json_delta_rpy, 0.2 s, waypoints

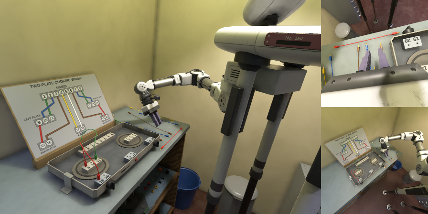R 545 182 87, -52 -29 -81, -49 87 1, 22. Base. Camera -231 710 539, 77 -53 -35, -53 -84 9

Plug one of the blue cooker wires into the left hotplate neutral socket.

{"arm": {"position": {"x": 10.4, "y": -29.9, "z": -23.0}, "rotation": {"roll": -4.1, "pitch": 5.9, "yaw": -0.2}}, "base": {"forward": -0.5, "left": 0.3, "turn_left": 0.0}}
